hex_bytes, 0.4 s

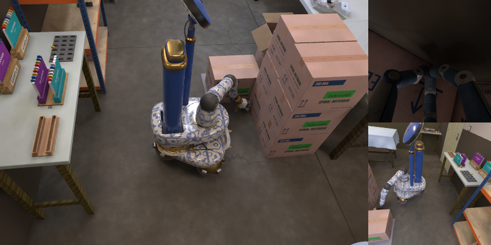R 661 1882 1565, 66 74 15, -23 1 97, 0, tips 0 -9 145, 6 5 145, -5 4 145. Base. Camera 1915, 4 80 59, 100 -6 0

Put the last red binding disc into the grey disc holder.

803807758800800800E568008008008007F37F47F37F3800800800800
